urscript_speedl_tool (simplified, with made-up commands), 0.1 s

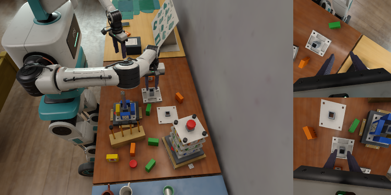R 20 851 729, 0 100 0, -99 0 -13, 40. L -180 822 999, 0 100 0, -69 0 72, 65. Base. Camera 931, -1 79 61, 100 1 0

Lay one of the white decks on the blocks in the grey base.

right: speedl(in_tool([0.000, 0.000, 0.041, 0.00, 0.00, 0.00]), a=5)
right: rq_move(175)
left: speedl(in_tool([0.000, 0.000, 0.000, 0.00, 0.00, 0.00]), a=5)
left: rq_move(125)
set_base([0.000, 0.000, 0.00])
